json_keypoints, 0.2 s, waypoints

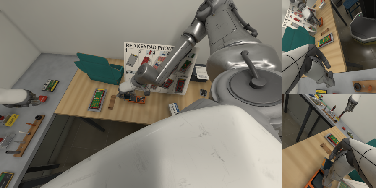R 428 -108 856, 5 1 -100, 38 92 3, 19, tips 16 26 123, 18 74 124, 7 48 72, -11 45 63. L 563 338 957, 28 19 -94, 16 96 24, 2, tips 17 -37 122, 19 -64 124, 7 -47 81, -11 -43 71. Base. Head -29 60. Camera 114 -32 1442, 43 -24 -87, -48 -87 0
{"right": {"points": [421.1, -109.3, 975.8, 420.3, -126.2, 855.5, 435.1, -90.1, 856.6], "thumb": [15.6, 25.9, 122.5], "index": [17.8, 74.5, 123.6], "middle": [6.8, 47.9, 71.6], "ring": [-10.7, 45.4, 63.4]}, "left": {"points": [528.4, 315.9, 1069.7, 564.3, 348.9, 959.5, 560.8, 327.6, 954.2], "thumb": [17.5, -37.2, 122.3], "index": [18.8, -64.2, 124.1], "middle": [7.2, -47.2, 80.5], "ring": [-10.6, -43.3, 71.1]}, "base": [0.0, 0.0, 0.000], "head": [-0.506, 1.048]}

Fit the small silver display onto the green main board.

{"right": {"points": [459.3, -50.2, 982.1, 459.9, -63.6, 862.2, 470.2, -41.9, 862.2], "thumb": [14.6, 29.9, 121.4], "index": [18.3, 70.6, 122.5], "middle": [6.8, 47.9, 71.5], "ring": [-10.6, 45.4, 63.4]}, "left": {"points": [528.3, 316.0, 1070.4, 564.3, 349.0, 960.3, 560.8, 327.5, 955.0], "thumb": [17.9, -38.0, 122.3], "index": [18.8, -64.0, 124.0], "middle": [7.1, -47.3, 80.7], "ring": [-10.6, -43.3, 70.7]}, "base": [0.1, 0.2, 0.000]}
